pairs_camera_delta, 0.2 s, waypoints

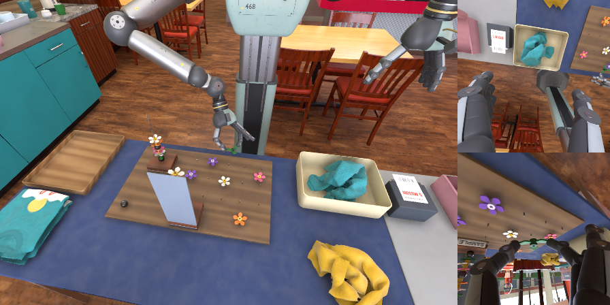R 10 -29 871, 26 93 24, 90 -33 29, 44, tips 0 -32 145, 23 87 141, 0 29 146, -23 90 140. L 450 -192 570, 0 69 72, -99 -8 7, 126, tips 0 76 145, 23 -74 147, 0 -74 147, -23 -74 147. Base. Camera 718, 0 -69 -72

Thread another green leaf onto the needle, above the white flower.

R: position x=-38 y=-25 z=-24 rotation rx=+0.1 ry=+0.3 rz=+0.4 grip=-15 thumb thumb_x=+0 thumb_y=+5 thumb_z=-1 index index_x=+0 index_y=-1 index_z=+0 middle middle_x=+0 middle_y=-7 middle_z=-1 ring ring_x=+0 ring_y=+3 ring_z=-3 | L: position x=+0 y=+0 z=+0 rotation rx=-0.1 ry=+0.0 rz=+0.0 | base forward=+0 left=+0 turn_left=+0.0
